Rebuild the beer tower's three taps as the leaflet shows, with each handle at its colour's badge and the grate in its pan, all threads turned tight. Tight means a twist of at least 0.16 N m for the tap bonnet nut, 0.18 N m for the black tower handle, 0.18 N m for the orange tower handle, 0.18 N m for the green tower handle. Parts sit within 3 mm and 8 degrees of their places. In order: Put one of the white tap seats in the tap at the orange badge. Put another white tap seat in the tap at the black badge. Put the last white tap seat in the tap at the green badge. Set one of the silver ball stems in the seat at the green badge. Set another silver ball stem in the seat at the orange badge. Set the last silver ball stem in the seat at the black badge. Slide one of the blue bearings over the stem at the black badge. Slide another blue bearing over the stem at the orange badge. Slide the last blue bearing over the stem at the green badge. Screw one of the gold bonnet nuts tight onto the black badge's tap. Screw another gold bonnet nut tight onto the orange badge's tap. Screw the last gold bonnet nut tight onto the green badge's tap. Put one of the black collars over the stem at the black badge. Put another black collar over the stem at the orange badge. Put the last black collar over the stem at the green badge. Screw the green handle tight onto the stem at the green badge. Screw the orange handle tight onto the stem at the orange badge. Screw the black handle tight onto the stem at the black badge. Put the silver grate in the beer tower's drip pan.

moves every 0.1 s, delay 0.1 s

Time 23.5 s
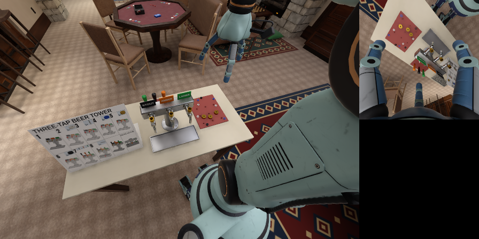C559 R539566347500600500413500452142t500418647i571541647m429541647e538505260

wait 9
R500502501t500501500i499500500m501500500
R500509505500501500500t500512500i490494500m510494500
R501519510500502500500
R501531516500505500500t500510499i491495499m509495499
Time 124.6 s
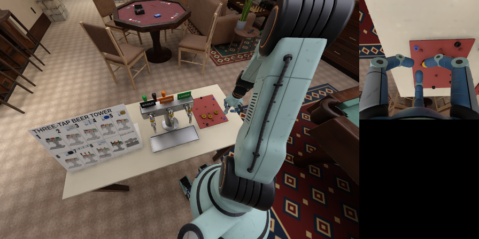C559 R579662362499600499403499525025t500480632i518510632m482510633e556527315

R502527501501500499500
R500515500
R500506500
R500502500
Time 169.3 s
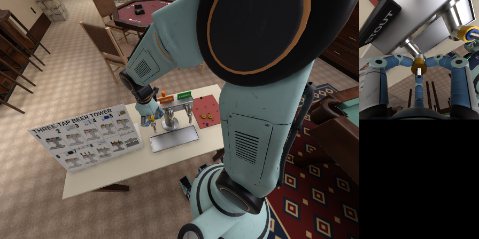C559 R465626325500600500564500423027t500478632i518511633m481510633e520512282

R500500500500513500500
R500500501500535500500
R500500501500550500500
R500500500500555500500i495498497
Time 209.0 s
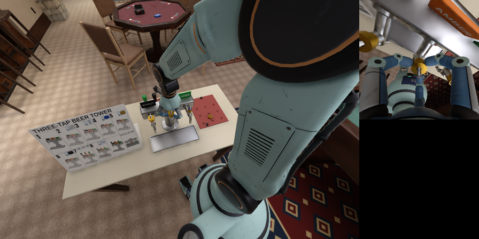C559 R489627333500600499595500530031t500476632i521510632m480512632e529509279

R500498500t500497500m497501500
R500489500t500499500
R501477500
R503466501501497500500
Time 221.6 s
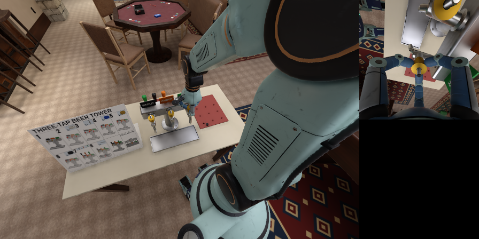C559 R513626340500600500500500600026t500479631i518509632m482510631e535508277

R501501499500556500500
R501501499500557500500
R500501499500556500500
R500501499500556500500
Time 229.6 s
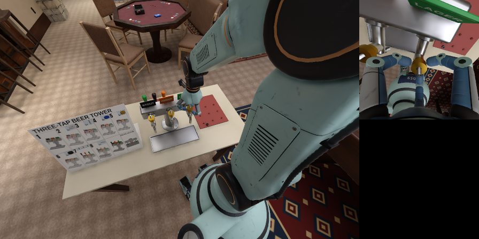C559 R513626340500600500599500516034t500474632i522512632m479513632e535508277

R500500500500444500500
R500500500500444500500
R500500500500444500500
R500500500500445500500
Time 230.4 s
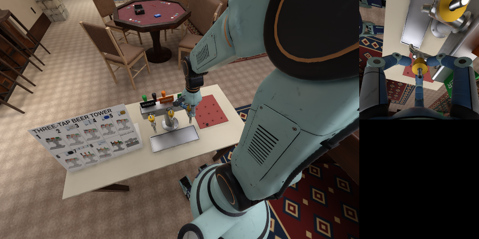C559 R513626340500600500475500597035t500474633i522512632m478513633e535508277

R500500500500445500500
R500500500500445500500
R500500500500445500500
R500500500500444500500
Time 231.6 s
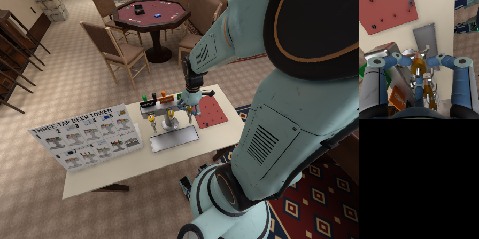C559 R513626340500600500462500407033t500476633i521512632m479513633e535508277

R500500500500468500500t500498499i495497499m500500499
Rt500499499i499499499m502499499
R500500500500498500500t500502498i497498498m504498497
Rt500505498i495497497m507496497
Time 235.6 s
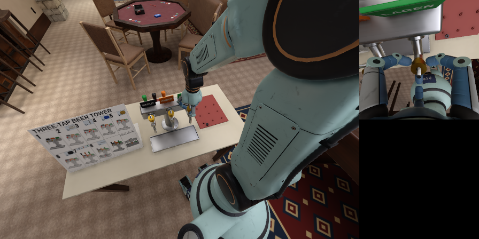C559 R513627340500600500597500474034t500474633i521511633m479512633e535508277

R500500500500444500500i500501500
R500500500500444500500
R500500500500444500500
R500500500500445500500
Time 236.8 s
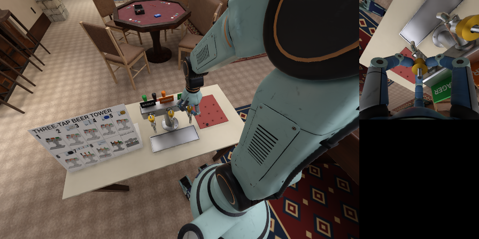C559 R513627340500600500439500579028t500479633i519512633m481511633e535508277

Rt500500499i496497498m505498498
R500500500500500499500t500502497i493495496m508496496
R500500500t500505497i492495495m509495495
hold
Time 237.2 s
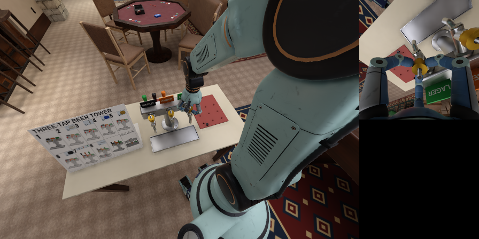C559 R513627340500600500431500573027t500479632i519511633m481510633e535508277

R500499500500504500500t500505497i490495494m510495494
R500499500500523501500t500509495i485491490m516492489
R500500499500544501500t500512493i481490487m519490486
R500499499500554500500
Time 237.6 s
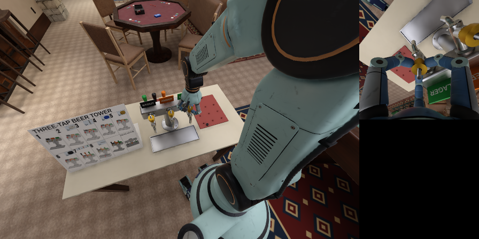C559 R513627340500600500442500582025t500480631i518510632m482510632e534508278

R500499499500556500500i481491487
R500499500500555500500m518489486
R500499500500555500500
R500499500500555500500
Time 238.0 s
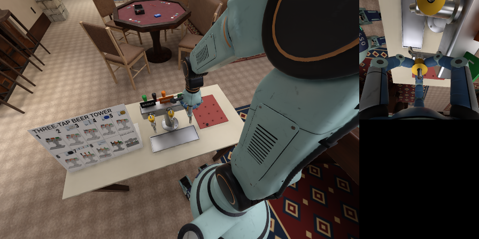C559 R513627340500600500521500598024t500481631i518509632m483510632e534508278

R501499500500554500500
R501499500500543500500
R500499500500532500500
R500499500500526500500
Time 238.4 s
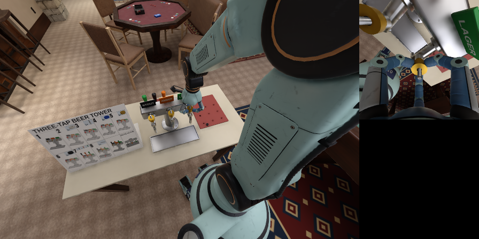C559 R513627340500600500582500557024t500480632i518509632m483510632e535508278

R501499500500524500500
R501499500500524500500
R500499500501525500500i480493487m517489487
R500499500501525500500
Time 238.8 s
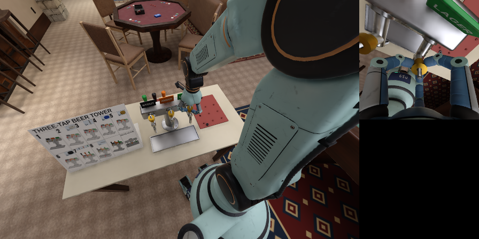C559 R513627340500600500597500523024t500480632i519508632m484510632e535508278

R501499500500525500500
R501499500500525500500i478495486m515486487
R501499500500524500500
R501500500500497500500
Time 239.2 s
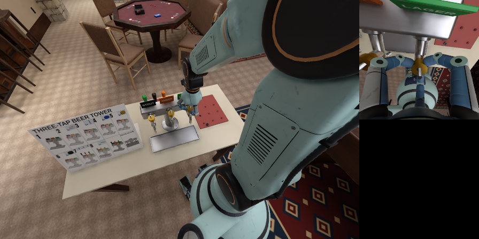C559 R513627340500600500599500486024t500480632i520506632m485512632e535508277

hold
Rt500512492i478497486m514485487
hold
hold
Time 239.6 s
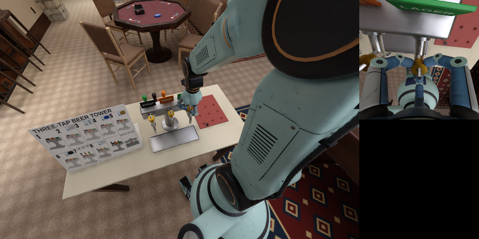C559 R513627340500600500599500489024t500480632i518509632m484510632e535508278

R500499499t500510494i484494490m513489490
Rt500504498i493498497m506495497
Rt500499500i501500500m500501500
Rt500497500i502501500m498501500
Rt500496500i503502499m496502499
Rt500494501i504503500m494502500
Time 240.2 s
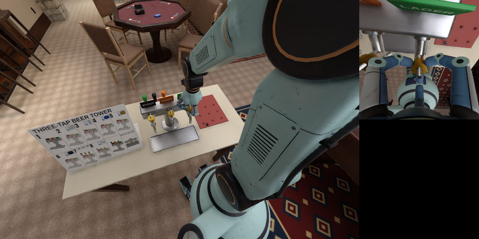C559 R513627340500600500599500488029t500477632i520510632m482512632e535508277

Rt500497500i504504500
Ri502503500
R500498500t500506500i496499500m504498500
R500488500t500506499i494497498m505497498
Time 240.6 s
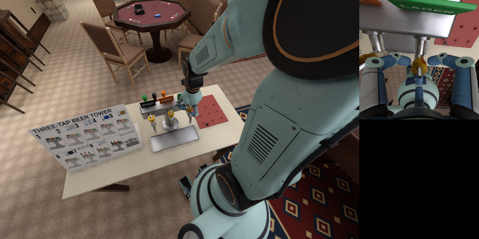C559 R513627340500600500599500488038t500473632i524514632m477513632e535508277

R501477501500499500500t500504500i497498500m503498500
R504466502500496500500t500502499i497498499m504498498
R509461502499491500500t500506497i491495496m509494495
R522466506499478500500t500500499i498499500m502499500
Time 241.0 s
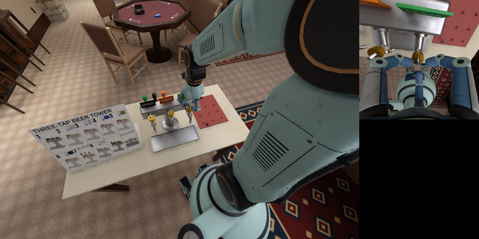C559 R514615340500600501600500493026t500479631i519511631m482510631e537506272

R535477510500464500500t500504498i493496497m506496497
R542496512500456499500t500497502i504502503m495503503
R542512512500453499500t500497503m495503503
R535526510500452499500i505503503
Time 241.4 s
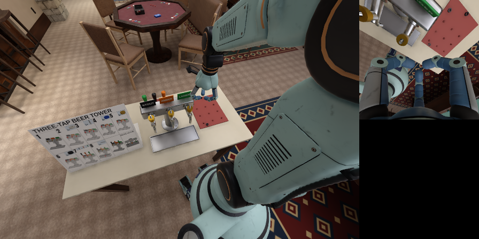C559 R529609344500600500589500545020t500481631i515508630m485508630e538505267

R529533508500451499500
R523537506500451499500
R518538505501452499500
R514540503501452500500
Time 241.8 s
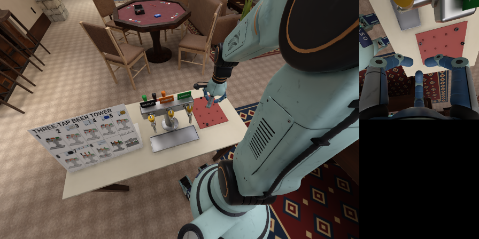C559 R541623347500600499536501593027t500478633i518511632m481511633e538507277

R512541503501451500500
R510541502500451499500
R508542502500452499500
R506544501501452500500
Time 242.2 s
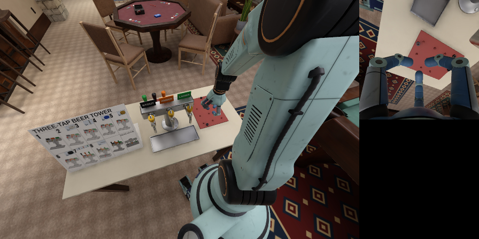C559 R546641349500600499465501594027t500478633i518511632m481511633e539512291

R505546500501452500500
R504548500501454500500
R502548500500457500500
R501538500500468499500
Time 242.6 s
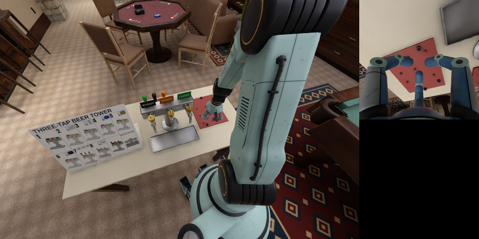C559 R548662349499600500413500549027t500478633i518511632m481511633e541521307

R500524500501482499500
R500513500501492500500
R500506500501497500500
R500502500500499500500
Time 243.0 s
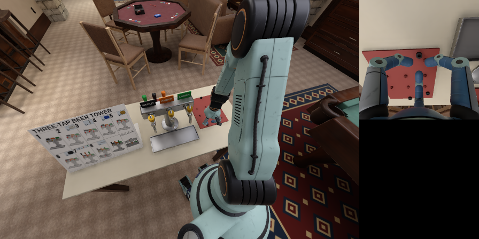C559 R548672349500600500403500526027t500478633i518511632m481511633e541528317

R500500500
hold
hold
hold
R500508500
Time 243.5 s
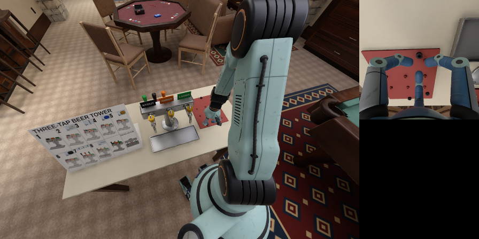C559 R548672349500600500403500525027t500478633i518511632m481511633e541528318

R500515501
R500520501501499500500
R500520501
R500518500500500500500
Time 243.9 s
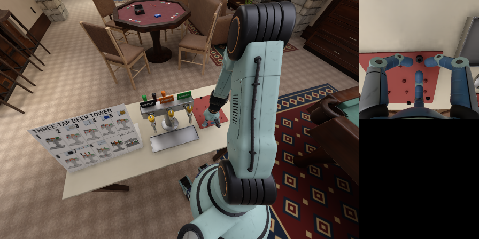C559 R548678349500600500403500524027t500478633i518511632m481511633e541532322

R500513500
R500509500
R500505500
R500502500
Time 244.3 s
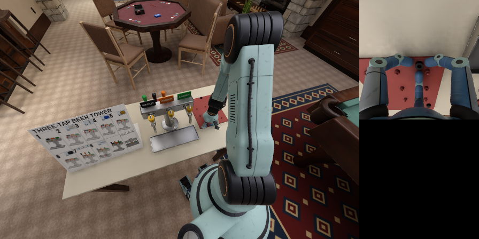C559 R548684349500600500403500525027t500478633i518511632m481511633e542537326

hold
hold
Rt500506500i496498500m504498500
hold
Rt500505500i496498500m504497500
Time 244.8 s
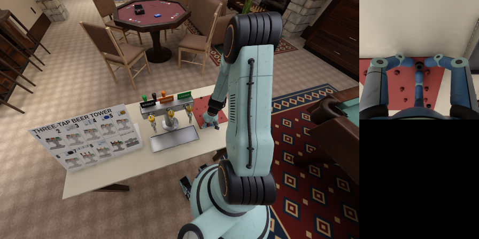C559 R548684349500600500403500525023t500481633i517510633m483510633e542538326

Rt500504500i496497500m504497500
Rt500504500i496497500m504497500
Rt500504500i496497500m505498500
Rt500500498i498499498m503499498
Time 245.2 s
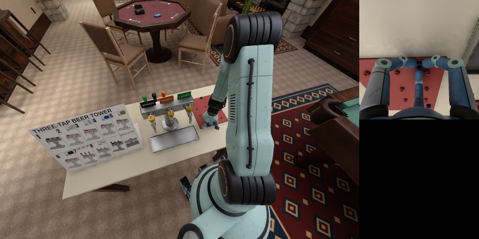C559 R548684349500600500403500525014t500486633i513508633m486507633e542538326

R500501500t500502497i495497496m505497496
Ri495497495m505497495
Rt500503498
Ri495498497m504498497
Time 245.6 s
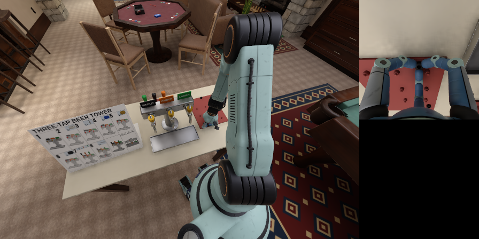C559 R548684349500600500403500525013t500485632i513507632m487507632e542538326

Ri496498498
hold
R500499500
R500495500
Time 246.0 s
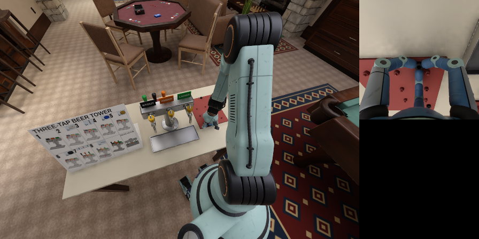C559 R548684349500600500403500525013t500485632i513507632m487507632e542538327

R500488500
R500476500
R499466499
R498456499
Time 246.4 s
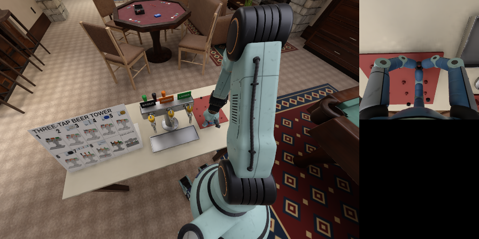C559 R548676349500600500403500525013t500485632i513507632m487507632e541533322

R496450499
R493447499
R491449498499499500500
R488449497
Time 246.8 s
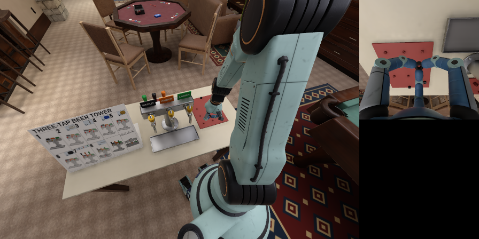C559 R546655349500600501403500525013t500485632i513507632m487507632e540520306

R485449496
R481451495500499501500
R477453494
R472456493
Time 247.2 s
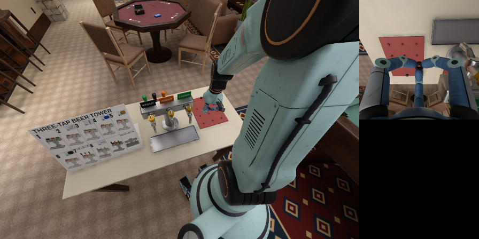C559 R539633347500600501403500524013t500485632i513507632m487507632e538510287

R468458491i495497497m503497498
R463463490
R459468489499499500500
R456473488
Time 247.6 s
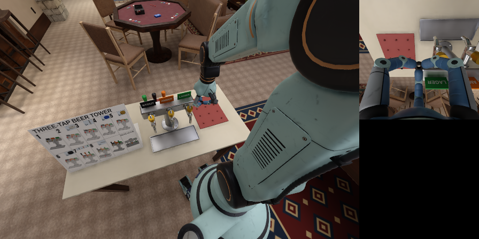C559 R525616343501600501403500523013t500485632i513507632m487506632e538506271

R453478487499499501500
R451485486
R449490486
R447495485
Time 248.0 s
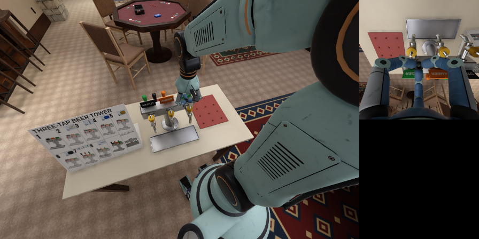C559 R505607337501600501403501522013t500485632i513507632m487506632e538505267

R447499485
R447505484499499501500
R448509485
R451514486
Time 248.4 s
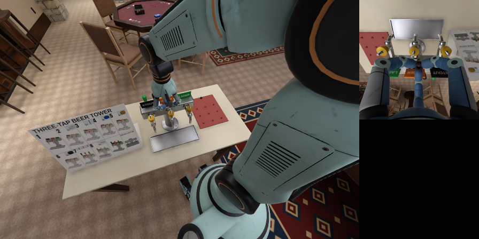C559 R483607330501600501402501522013t500485632i512507632m487506632e535506271

R455517487
R468517490
R482515495
R492510498
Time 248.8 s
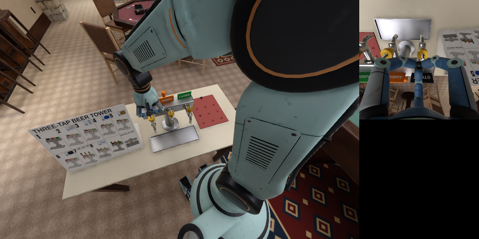C559 R467613326501600501402501522013t500485632i512507632m487506632e526509277

R497505499
R499502499500499501500
hold
hold
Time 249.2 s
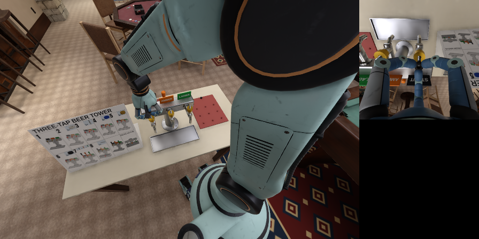C559 R465615325500600500402500521013t500485632i512507632m487506632e524510278

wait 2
R499501500
R499504500
R499505500
R500505500
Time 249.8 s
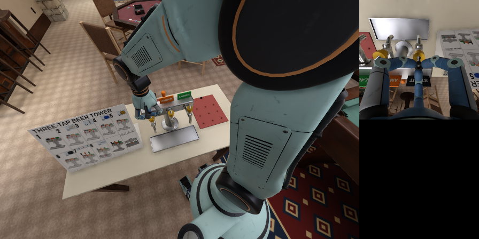C559 R465616325500600500402500521013t500485632i512507632m487506632e524510278

R500506500
R500506500i496497497m504499498
R500506500
R500505500
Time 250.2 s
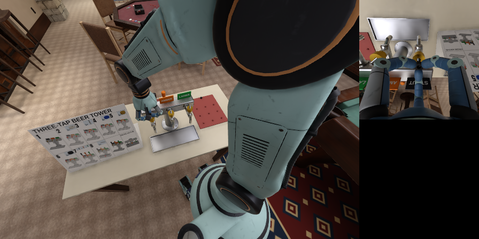C559 R465619325500600500402500521013t500485632i513507632m487507632e523510279

R500505500
R500505500
R500506500
R500506500
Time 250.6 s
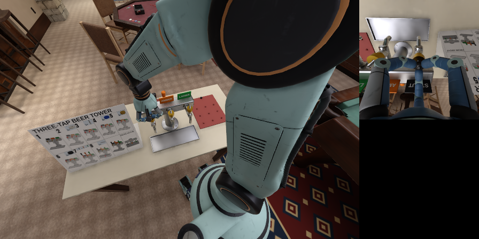C559 R465621325500600500402500521013t500485632i513507632m487507632e522511280

R500506500
R500505500
R500504500
R500500500
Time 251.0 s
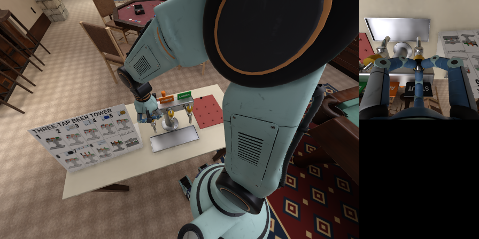C559 R465623325500600500402500521013t500485632i513507632m487507632e521511281

Rm503497498
hold
hold
hold
